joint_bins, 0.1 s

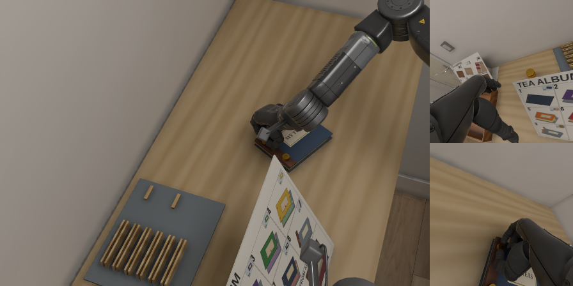R joints 105 75 -121 112 -133 78 -70, 435 -466 22, 0 1 -100, 48 -88 0, 5, tips 18 32 106, 18 60 107, 7 44 71, -10 40 64, -21 40 58. L joints 90 27 -45 86 50 -106 38, 587 171 318, 0 0 -100, -100 0 0, 96, tips 15 12 123, 21 -106 124, 4 -106 125, -13 -107 122, -28 -104 102. Torso joints 244. Base. Camera 649 405 1116, -6 -63 -78, -99 13 -2

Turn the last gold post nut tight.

122 116 133 116 145 146 156 0 128 129 128 129 127 128 128 128 126 128 128 127 128 128 128 128 128 128 128 128 128 128 255 128 128 128 128 128 128 128 128 128 128 128 128 128 128 128 128 128 128 128
